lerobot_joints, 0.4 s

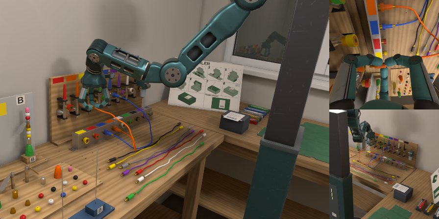R joints -25 30 77 -35 -88 -122, 553 149 1005, -2 0 -100, -78 62 1, 10, tips 0 -13 135, 9 5 136, -14 8 136. Torso joints 836. Base. Camera -167 1000 1403, 42 -85 -32, -88 -47 10
{"j1.pos": -24.6, "j2.pos": 30.4, "j3.pos": 76.6, "j4.pos": -34.5, "j5.pos": -87.8, "j6.pos": -121.8, "grip.pos": 7, "thumb_x.pos": 0.0, "thumb_y.pos": -12.6, "thumb_z.pos": 135.2, "index_x.pos": 9.1, "index_y.pos": 5.2, "index_z.pos": 135.6, "middle_x.pos": -14.0, "middle_y.pos": 8.1, "middle_z.pos": 136.2, "t1.pos": 835.6, "forward.pos": 0.0, "left.pos": 0.0, "turn_left.pos": 0.0}

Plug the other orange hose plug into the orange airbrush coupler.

{"j1.pos": -23.9, "j2.pos": 33.1, "j3.pos": 71.9, "j4.pos": -34.2, "j5.pos": -86.3, "j6.pos": -120.9, "grip.pos": 0, "thumb_x.pos": 0.0, "thumb_y.pos": -5.7, "thumb_z.pos": 130.0, "index_x.pos": -1.4, "index_y.pos": -0.5, "index_z.pos": 126.3, "middle_x.pos": 2.1, "middle_y.pos": -1.0, "middle_z.pos": 126.0, "t1.pos": 835.6, "forward.pos": 0.2, "left.pos": 0.0, "turn_left.pos": 0.0}
